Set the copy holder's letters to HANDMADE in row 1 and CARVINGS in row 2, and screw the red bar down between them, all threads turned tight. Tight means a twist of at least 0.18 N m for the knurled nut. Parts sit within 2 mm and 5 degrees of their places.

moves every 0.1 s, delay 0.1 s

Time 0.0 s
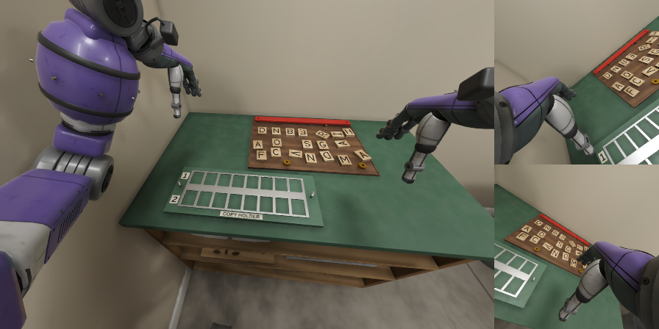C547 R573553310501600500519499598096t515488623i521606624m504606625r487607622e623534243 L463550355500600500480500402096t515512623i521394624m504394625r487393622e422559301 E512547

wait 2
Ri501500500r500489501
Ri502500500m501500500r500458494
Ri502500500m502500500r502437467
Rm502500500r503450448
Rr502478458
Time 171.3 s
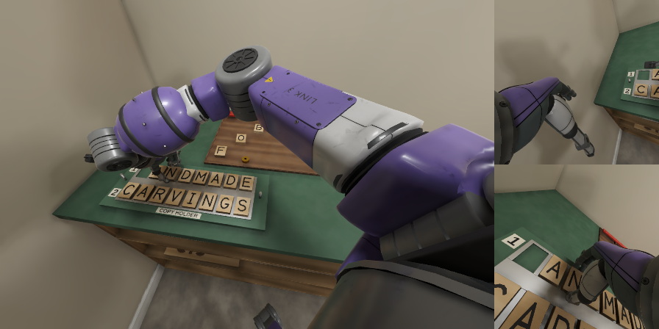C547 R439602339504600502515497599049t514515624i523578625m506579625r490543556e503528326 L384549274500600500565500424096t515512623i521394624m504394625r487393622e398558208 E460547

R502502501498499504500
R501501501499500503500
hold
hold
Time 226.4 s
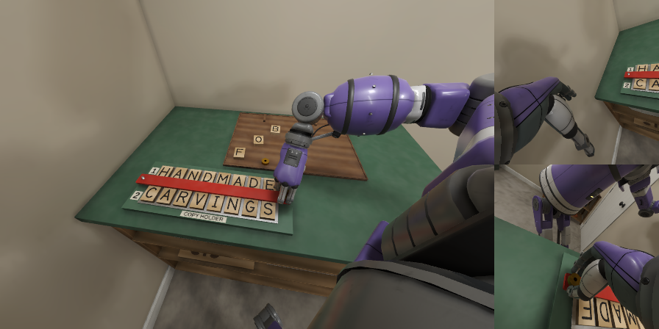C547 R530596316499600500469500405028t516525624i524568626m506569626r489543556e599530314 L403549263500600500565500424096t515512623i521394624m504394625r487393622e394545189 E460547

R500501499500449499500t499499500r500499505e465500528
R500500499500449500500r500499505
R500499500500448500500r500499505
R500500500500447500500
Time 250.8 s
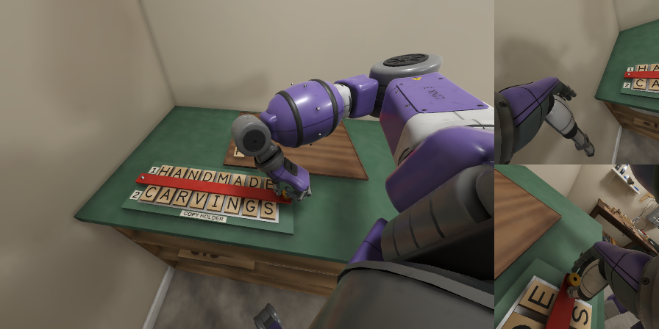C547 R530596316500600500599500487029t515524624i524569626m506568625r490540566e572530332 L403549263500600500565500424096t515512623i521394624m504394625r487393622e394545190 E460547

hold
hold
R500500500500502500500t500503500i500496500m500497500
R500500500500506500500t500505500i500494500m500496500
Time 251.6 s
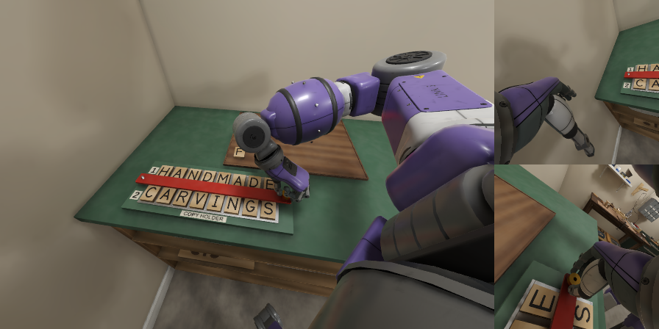C547 R530597316500600500594500465022t514528625i524565626m506564625r490540566e573530332 L403549263500600500565500424096t515512623i521394624m504394625r487393622e394545189 E460547

R500500500500552500500t502507498i499495499m500498499
R500500500500553500500t502515496i499492498m500496497r500500497
R500500500500553500500t503521494i498490497m499494496
R500500500500553500500m499493497r500500497
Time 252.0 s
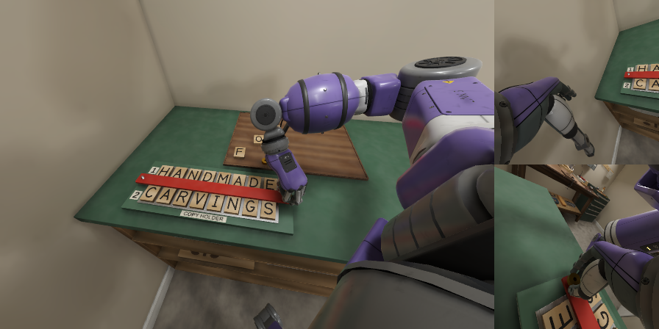C547 R530597316500600500544500410020t514528624i524563626m507563625r490540564e582530327 L403549263500600500565500424096t515512623i521394624m504394625r487393622e394545189 E460547

R501500500500551500500r500500497
R501500500500551500500i499490497
R501500499500552500500r500500497
R501500499500553500500e536501459 Le500499500
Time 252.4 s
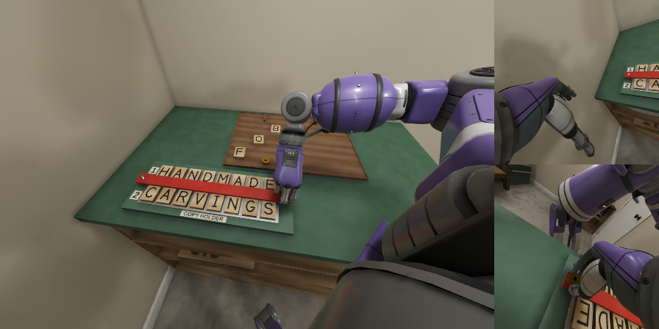C547 R530597316501600500470500405019t513529624i524563626m506562625r490540561e597531316 L403549263500600500565500424096t515512623i521394624m504394625r487393622e394545189 E460547

R501500499500552500500r500501497
R501500499501550500500
R501500499501543500500
R501500498500532501500m500493497r500501498e516501469
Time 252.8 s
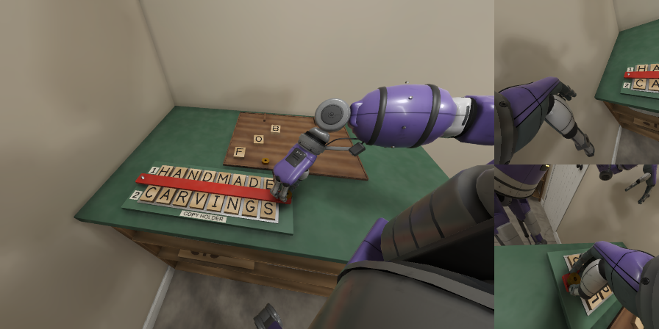C547 R530597316501600500413501450019t513529624i524563626m506563625r490541558e610531300 L403549263500600500565500424096t515512623i521394624m504394625r487393622e394545189 E460547

R500500498500518501500
R500500498
hold
hold
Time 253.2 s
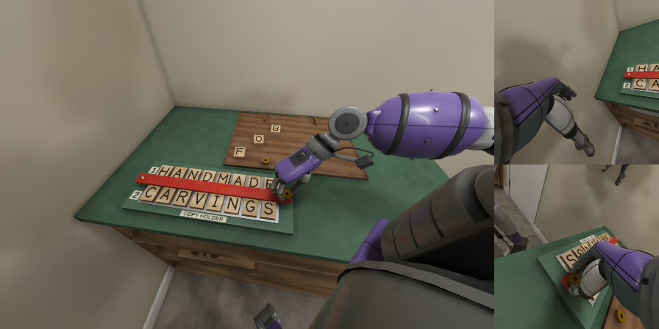C547 R530597316500600500404499471019t513529624i524563626m506563625r490542556e614530291 L403549263500600500565500424096t515512623i521394624m504394625r487393622e394545189 E460547

R500500498500497500500t504514497i498492498m500495498r500501500
R500500498500494500500t501505499i499497499m500498499r500501500
R500500499501483499500t500499500i500501500m500501500r500499500
R500500499501471500500t500499500r500499500
R500500499500459500500t500498500i500502500m500502500
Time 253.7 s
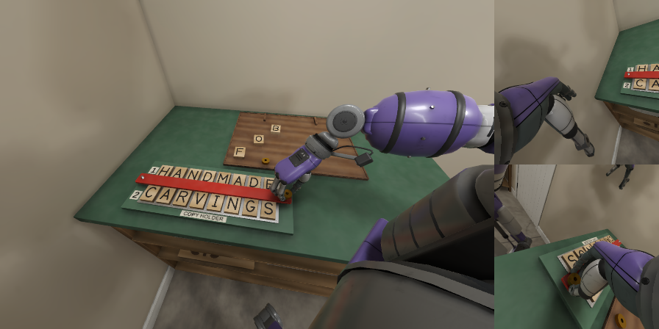C547 R530596316500600500408500461021t513528624i524564626m506564625r490543556e613530294 L403549263500600500565500424096t515512623i521394624m504394625r487393622e394545189 E460547

R500500499500452500500t500498500i500502500m500503500
R499500500500448500500t500496500i500504500m500504500
R499500500500447500500t500497500i500503500
R499500500500447500500r500500501
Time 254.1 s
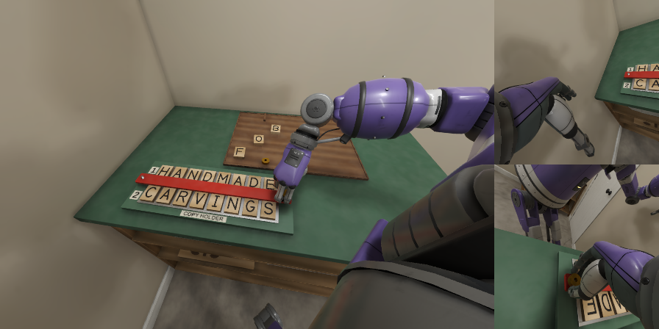C547 R530596316499600500460500408029t513524625i524568626m506568625r490542556e599530314 L403549263500600500565500424096t515512623i521394624m504394625r487393622e394545189 E460547

R500500500500447500500t501501500i500501500r500499505e463497534
R500501500501449500500t502501500r500499505
R500500500501448500500i500500499r500499506
R500501499500448499500r500499505
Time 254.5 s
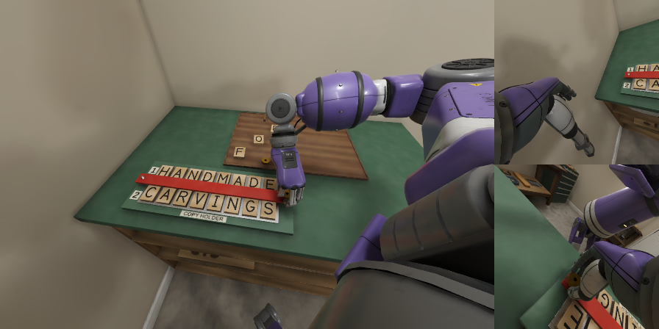C547 R530597316499600500526500404030t514524624i524569626m506569625r490541560e588530323 L403549263500600500565500424096t515512623i521394624m504394625r487393622e394545189 E460547

R500500500500448499500r500499504
R500500500500447500500
R500500500500450500500r500500501e479498510
R500500500500458500500
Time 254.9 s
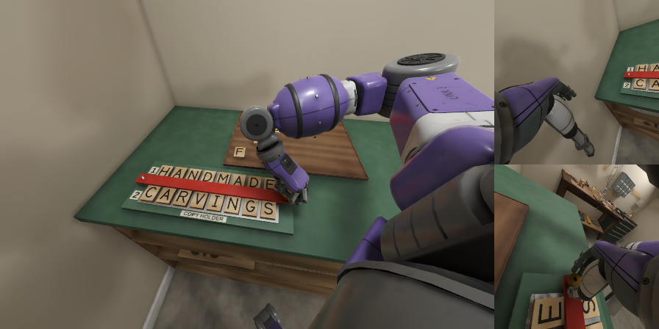C547 R530597316500600500590500457030t514524625i524569625m506569625r490540565e574530331 L403549263500600500565500424096t515512623i521394624m504394625r487393622e394545189 E460547

R500500500500468500500r500500501
R500500500500483500500
hold
hold
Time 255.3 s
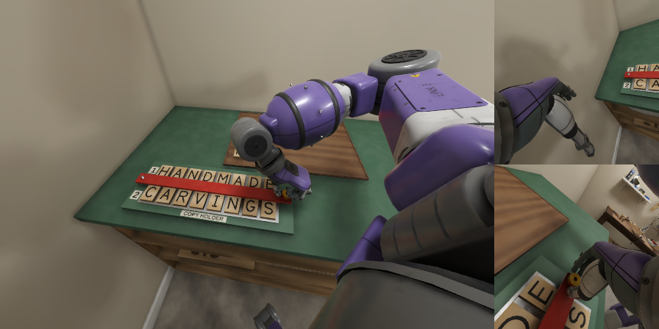C547 R530596316500600500600500495030t514524625i524569625m506569625r490540566e571530332 L403548263500600500565500424096t515512623i521394624m504394625r487393622e394545189 E460547

R500500500500502500500t501503500i500498500m500497500
R500500500500506500500t501506500i500496500m500495500
R500500500500517500500
R500500500500529500500t500505500i500496500m500495500
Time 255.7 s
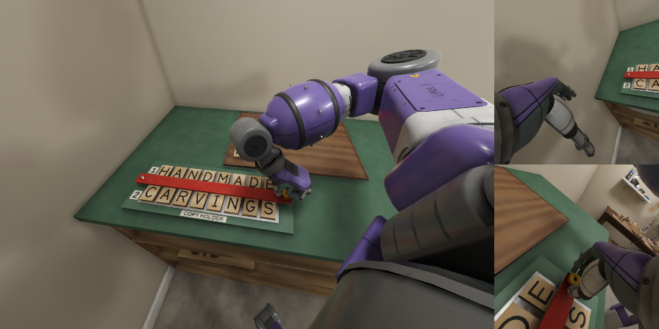C547 R530596316500600500600500492025t515527625i524567625m506566625r490540566e571530332 L403548263500600500565500424096t515512623i521394624m504394625r487393622e394545189 E460547

R500500500500540500500t500500499i500501500m500495500
R500500500500548500500t501504499i499499500m500499499e520499491
R500500500500551500500t502511497i499496499m500497498r500501498
R500500501500552500500t503518495i499493498m500494497r500500497
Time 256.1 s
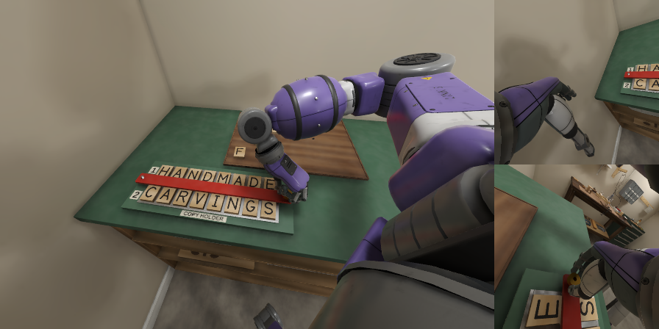C547 R530596316500600500581500441022t514527624i524566625m506563626r490540566e577530330 L403549263500600500565500424096t515512623i521394624m504394625r487393622e394545189 E460547

R501500501500553500500t504519495i499493498m500493497r500500497
R501500500500554500500i499493498m500492497r500500497
R501500500500552500500r500500497
R502500499500552500500r500500497
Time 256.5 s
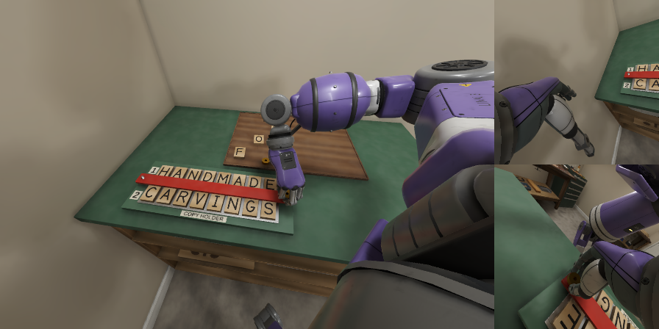C547 R530597316500600500517500401019t514530624i524565625m506563625r490540563e589531322 L403549263500600500565500424096t515512623i521394624m504394625r487393622e394545189 E460547

R502500499500553500500i499492498r500500497
R502500499500553500500e536501459 Le500499500
R502500499500552500500r500501497
R501500498500552500500
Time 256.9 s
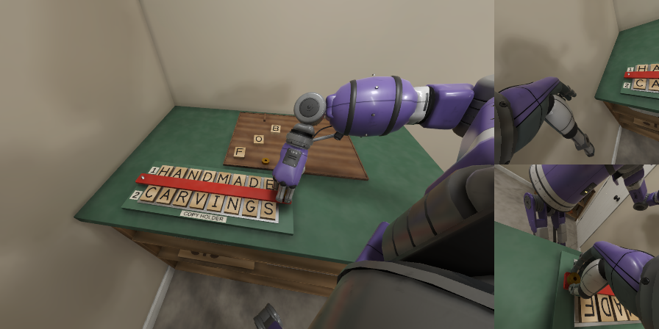C547 R530597316501600500445500417019t513530624i524564625m506563625r490540559e604530309 L403549263500600500565500424096t515512623i521394624m504394625r487393622e394545189 E460547

R501500498500543500500
R501500498500531501500t505517495r499501499e516499470
R500500498500518501500
hold
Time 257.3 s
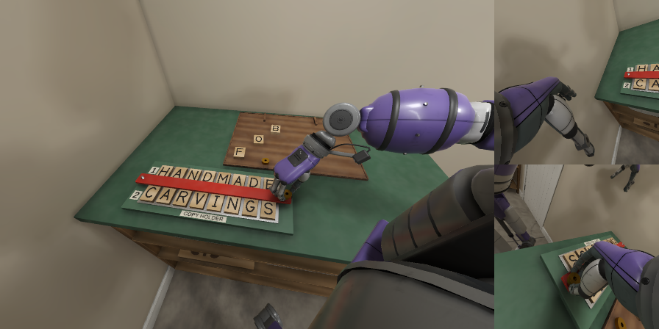C547 R530597316500600500406500465019t514530624i524564625m506563625r490542557e613530294 L403549263500600500565500424096t515512623i521394624m504394625r487393622e394545189 E460547

hold
hold
R500500498500497500500t502509498i499496499m500497499
R500500498500494500500t499500500i500500501m500501500
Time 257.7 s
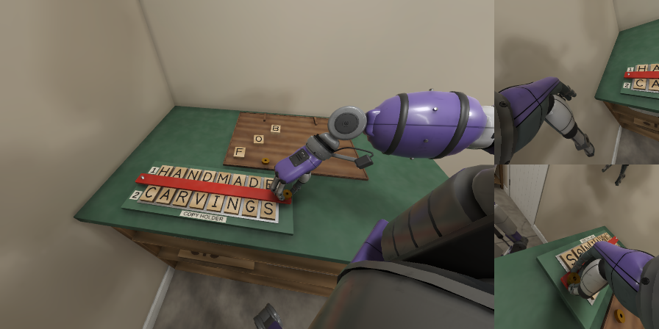C547 R530597316500600500404499471019t514530624i524564625m506562625r489542556e614530292 L403549263500600500565500424096t515512623i521394624m504394625r487393622e394544189 E460547

R500500498500483500500t500499500i500501500
R500500498501471500500t500499500i500501500m500502500
R499501499501461500500t500498500i500502500m500502500
R499501500500456500500t500498500i500503500m500502500
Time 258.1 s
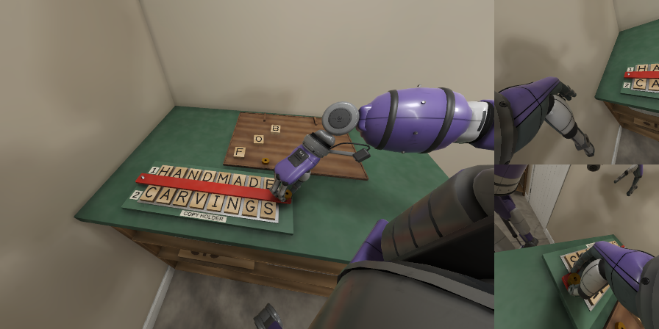C547 R530597316500600500413500450023t514528625i524566626m506565625r489542556e612530297 L403549263500600500565500424096t515512623i521394624m504394625r487393622e394545189 E460547

R499500500500455500500t500497500m500503500
R499500500500454500500i500501499
R500500500500454499500m500501500
R500500500500455499500m500501500r500499504
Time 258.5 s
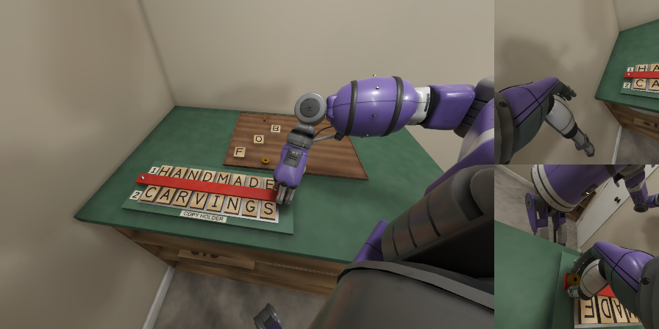C547 R530597316499600500462500408029t514525625i524569625m506568625r489542556e601530312 L403549263500600500565500424096t515512623i521394624m504394625r487393622e394545189 E460547

R500500500500461500500r500499505
R499500500500470500500t501500500r501499505e480498517
R500500500500483500500i500500501r501499505
Rr500499505
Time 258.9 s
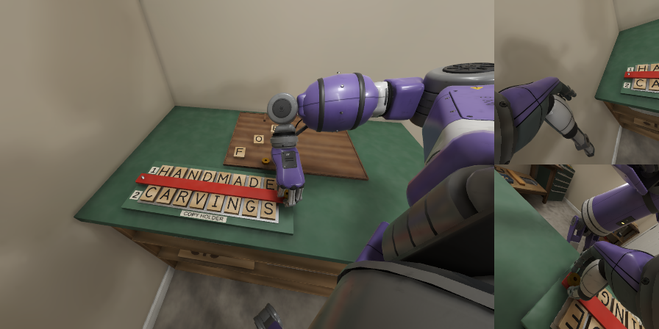C547 R530597316500600500517500402029t514524625i524568625m506569625r490541561e589531322 L403549263500600500565500424096t515512623i521394624m504394625r487393622e394545189 E460547

hold
Rr500500502
Rt500504500i500496500m500497500
R500500500500502500500t500506500i500493500m500495500
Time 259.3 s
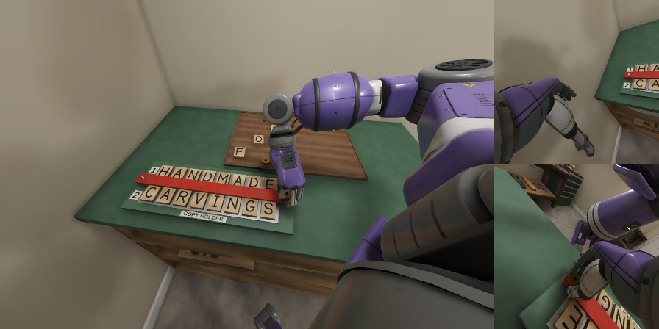C547 R530597316500600500522500403029t515524625i524568626m506569625r490540566e588530323 L403549263500600500565500424096t515512623i521394624m504394625r487393622e394545189 E460547

R500500500500505500500t500506500m500495500
R500500500500516500500t500501500i500496500m500495500
R500500500500528500500t500503499i499497499m500499500
R500500500500538500500t501510497i499494498m500497498r500500499
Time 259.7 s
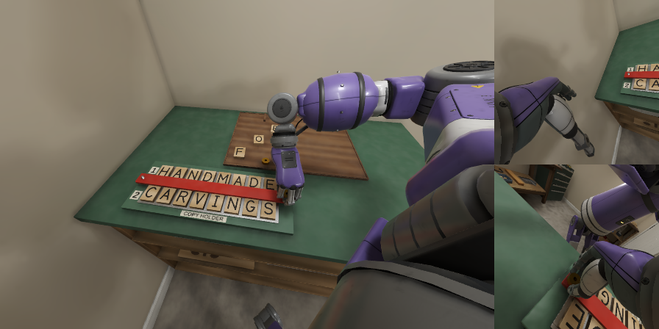C547 R530597316500600499507499400022t514527625i525564626m506564626r490540566e590530322 L403549263500600500565500424096t515512623i521394624m504394625r487393622e394545189 E460547

R500500501500544500500t502517495i498492497m500494497r500500497
R500500501500546500500t503520494i498490497m499491496
R500500500501546500500t502514497i498492498m499494498r500500497e530500465
R500500500501546500500r500500497
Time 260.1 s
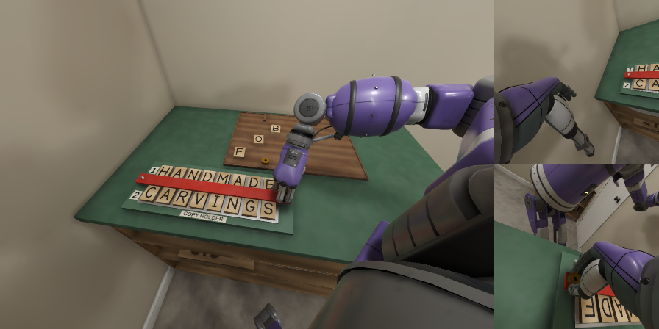C547 R530597316500600500446500416020t515529624i524563626m506564625r490540563e602530311 L403549263500600500565500424096t515512623i521394624m504394625r487393622e394545189 E460547

R500500500500545500500m500494498r500500497e526503462
R500500501500538500500t502514496r500500497
R499500501500531501500
R500500500500517501500r500501497
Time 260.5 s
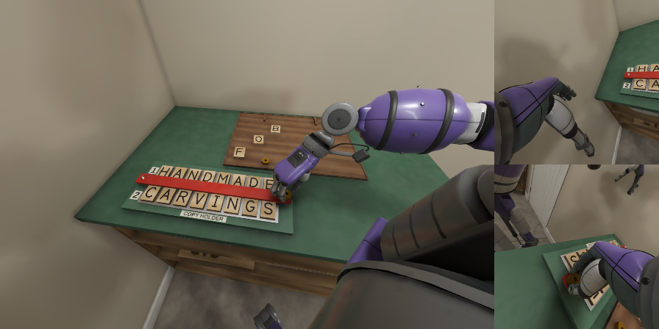C547 R530597316500600500408500461020t515529625i524563626m506564625r490540560e612531296 L403549263500600500565500424096t515512623i521394624m504394625r487393622e394545189 E460547

R500500500500506500500t502515496
Ri499491497r500501498
Rr500501499
Rt501513497i499493498m500495498
Rt500504499i499498499m500498499
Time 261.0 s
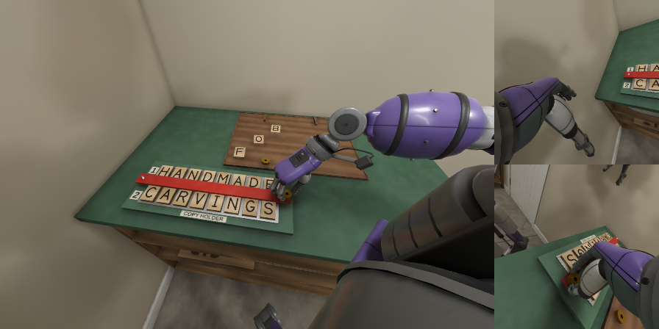C547 R530597316500600500404500471020t515528625i524563626m506564625r490542557e614530292 L403549263500600500565500424096t515512623i521394624m504394625r487393622e394545189 E460547

R500499501t500499500i499501500m500501500r500499501
Rt500499500i499502500m500501500
R500498500t500498500i500502500m500502500
R500495500t500498500i500502500m500502500
R500491500t500495500i500506500m500506500r500500501
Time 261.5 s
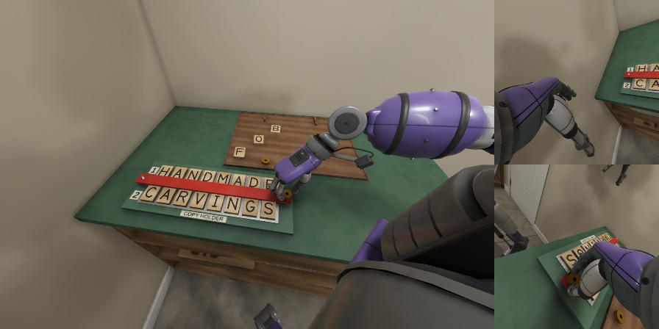C547 R530596316500600500404500471025t514526625i524566626m506566625r490541558e614530292 L403549263500600500565500424096t515512623i521394624m504394625r487393622e394545189 E460547

R499485501t500494500i500508500m500507500r500499504
R498481504r500499506
R496486514500502500500r500499506
R493494526500503500500r500500504
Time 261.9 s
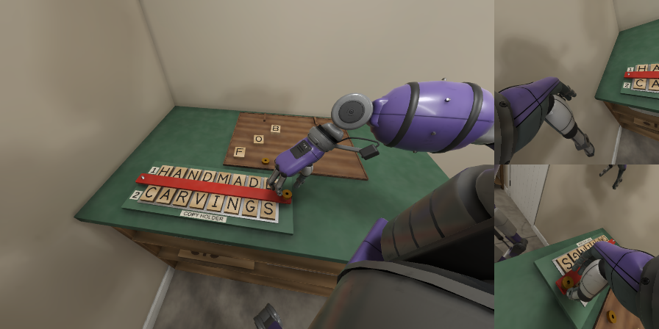C547 R529590317500600500404500471038t514520625i524573626m506573625r490540562e615530291 L403549263500600500565500424096t515512623i521394624m504394625r487393622e394545189 E460547

R489499539499505500500t501500500
R486501548500506500500r500501501
R484506553500507500500
R484512553500507500500r500500501
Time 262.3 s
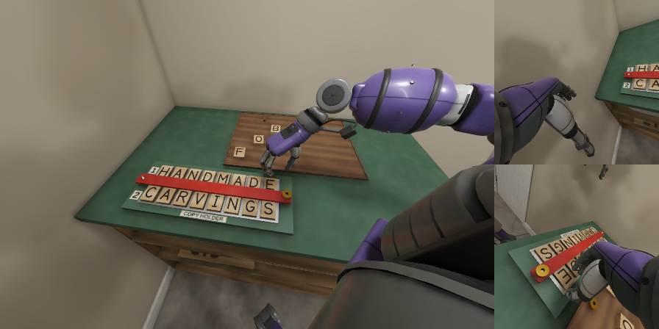C547 R524589334500600500402500478039t515520625i524574626m506573625r490540565e609530302 L403549263500600500565500424096t515512623i521394624m504394625r487393622e394545189 E460547

R486518549501506500500
R489520540501505500500
R493515526501503500500
R496509514501502500500
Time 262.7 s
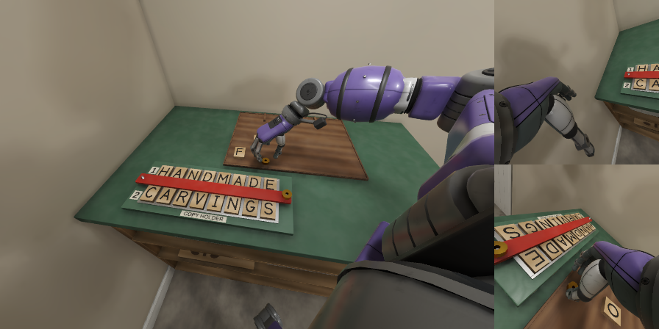C547 R519597353500600499401500486039t515520625i524574626m506573625r490540566e598530315 L403549263500600500565500424096t515512623i521394624m504394625r487393622e394545189 E460547

R499504505
hold
hold
hold
hold
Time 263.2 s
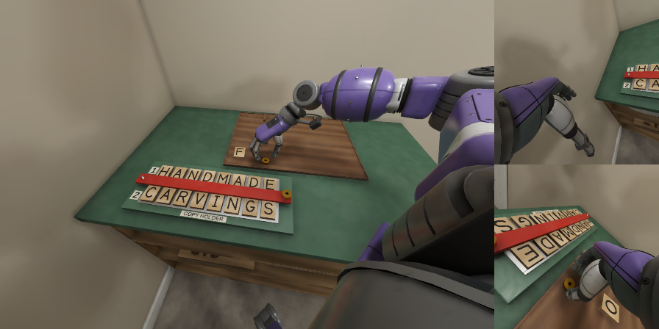C547 R518598356500600500401500487039t515520625i524574626m506573625r490540566e596531317 L403549263500600500565500424096t515512623i521394624m504394625r487393622e394545189 E460547

R500502500t500502500i500497500m500498500
R500506501500501500500
R500511501500502500500
R501515500500502500500
R501514500500502500500
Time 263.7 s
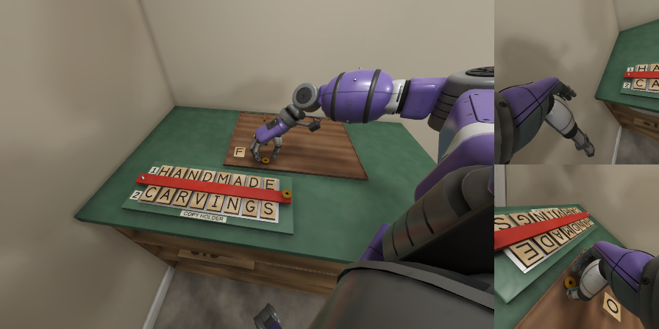C547 R518600356500600500401500489035t515522625i524571626m506571625r490540566e596531317 L403549263500600500565500424096t515512623i521394624m504394625r487393622e394545189 E460547

R500509500
hold
hold
hold
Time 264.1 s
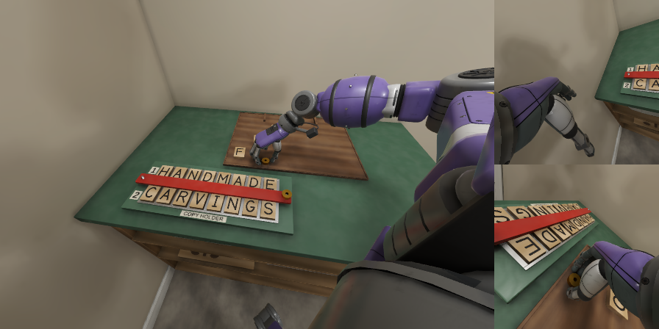C547 R518605356500600500400500491034t515522625i524571626m506571625r490540566e595531318 L403549263500600500565500424096t515512623i521394624m504394625r487393622e394545189 E460547

Rt500506500i500493500m500495500
R500500500500499500500
R500500500500498500500t500506500i500492500m500495500
R500500500500497500500t500506500i500492500m500495500
Rt500501499i500498499m500495500
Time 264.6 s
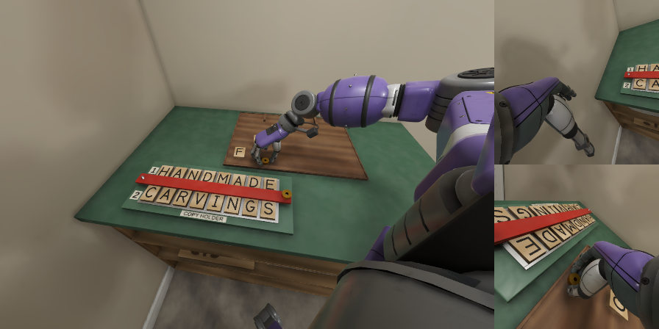C547 R518604356500600500401500489023t515527625i524564626m506566625r490540566e595532318 L403549263500600500565500424096t515512623i521394624m504394625r487393622e394545189 E460547

Rm500495500
Rt501508498i499494498m500498499
Rt501516497i498490498m500497498r500500498
R500499500t501517496m500496497r500500497
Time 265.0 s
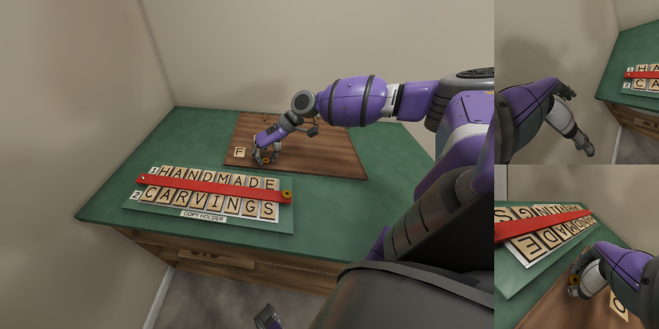C547 R518604356500600500401500487022t515526625i524562625m506563626r490540566e595532318 L403549263500600500565500424096t515512623i521394624m504394625r487393622e394545189 E460547

R500496500r500500497
R500491500m500494498r500500497
R498480500i498490497r500500497
R495471498t502515496r500500497
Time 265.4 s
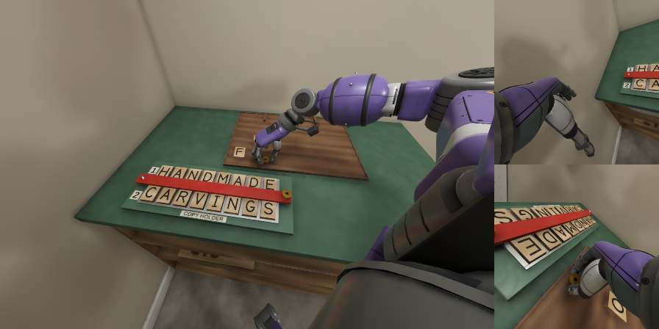C547 R518603356500600500401500487020t514529625i524562626m506564625r490540563e595531318 L403549263500600500565500424096t515512623i521394624m504394625r487393622e394545189 E460547

R483470496500499500500m500493497r500500497
R471475493500497500500t502517496i498489497r500501497
R457485490500496500500t503519495m499492497e478496520
R450495489500496500500t503520494i498488496m499492497r500501498e470495523
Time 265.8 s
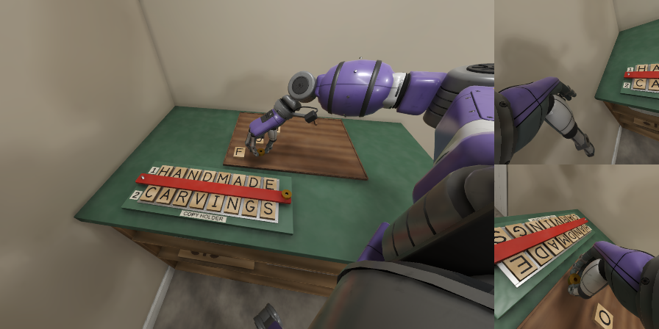C547 R511591354500600500401500486019t514528625i524562626m507564625r490540559e594530319 L403549263500600500565500424096t515512623i521394624m504394625r487393622e394545189 E460547

R446499487500496500500r500501498
R446501487500496500500
R445500487500496501500r500501499
R446499487500496501500e456497519
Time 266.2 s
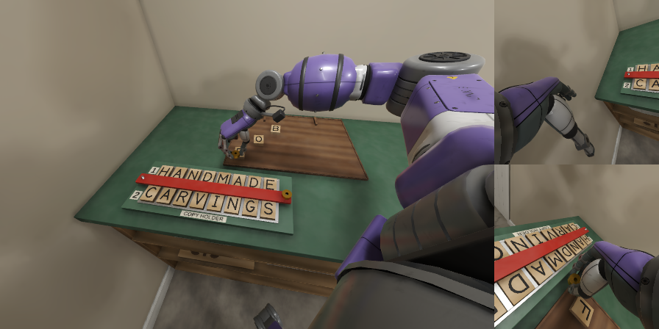C547 R489590349500600500402500480019t515529625i524561626m506564625r490542556e579529329 L403549263500600500565500424096t515512623i521394624m504394625r487393622e394545189 E460547

R446500487500496500500e453496517
R446500487500496500500e450497514
R445500487500496501500
R444499487500496501500
